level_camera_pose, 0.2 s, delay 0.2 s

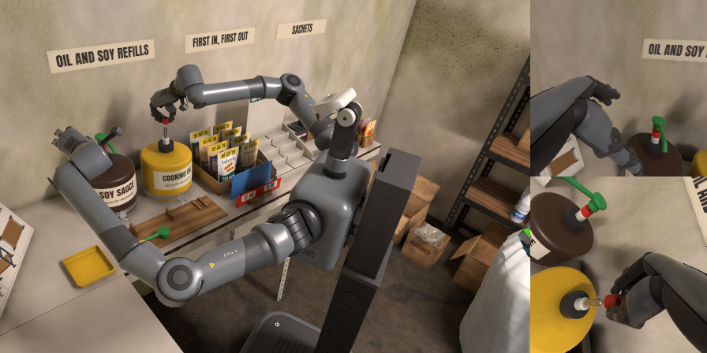R -286 647 1234, 2 93 38, -100 -1 8, 16, tips 17 27 124, 25 62 125, 6 58 125, -14 43 56. L -433 592 927, -3 65 76, 90 35 -26, 96, tips 17 13 122, 29 -106 123, 6 -107 125, -18 -107 121. Base. Camera 957, 6 57 82, 99 -11 0
R429662558502593538400499508016t500500500i500500500m500500500r500500500 L392648482497565576590535474096t500500500i500500500m500500500r500500500 B500500500

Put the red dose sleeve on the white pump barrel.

R428666559503594535400500508001t501513497i500494498m500493497r500499501
